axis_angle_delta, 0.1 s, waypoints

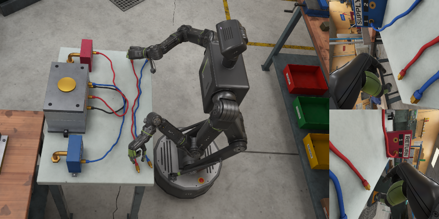R 457 -350 69, 11 -70 -71, 99 16 0, 18, tips 15 24 125, 15 70 125, 6 43 74, -10 40 66, -21 39 60. L 426 345 68, -18 69 -70, -97 -25 1, 17, tips 15 -24 124, 15 -70 126, 6 -43 74, -10 -40 66, -21 -39 60. Base. Camera 550 1049 1620, -15 -54 -83, -99 5 14

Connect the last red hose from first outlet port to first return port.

right position: 0.0 -1.0 -2.0; rotation: 0.78 0.33 0.53 0.2; gripper: 1.7; thumb: 0.1 0.0 0.0; index: -0.1 0.0 0.0; middle: 0.0 0.0 0.0; ring: 0.0 0.0 0.0; little: 0.0 0.0 0.0
left position: 0.0 0.5 -2.0; rotation: 0.02 0.37 -0.93 0.2; gripper: 1.8; thumb: 0.0 0.0 0.0; index: 0.1 0.1 0.0; middle: 0.0 -0.1 -0.1; ring: 0.0 0.0 0.0; little: 0.0 0.0 -0.1
base: 0.0 0.0 0.0
